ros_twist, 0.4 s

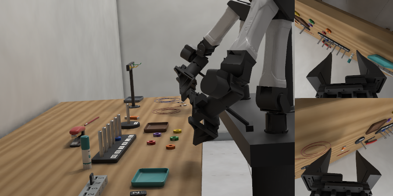R 304 -341 881, 69 32 -65, 10 85 52, 75. L 302 351 883, 72 -41 -56, 3 83 -56, 75. Camera 390 1741 1216, 3 -99 -16, -100 -2 -7

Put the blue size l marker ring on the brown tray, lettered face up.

right_twist: {linear: {x: 0.000, y: 0.000, z: 0.000}, angular: {x: 0.00, y: 0.00, z: 0.00}}
right_gripper: {position: 0.075}
left_twist: {linear: {x: 0.015, y: -0.023, z: 0.003}, angular: {x: 0.03, y: 0.00, z: -0.01}}
left_gripper: {position: 0.067}
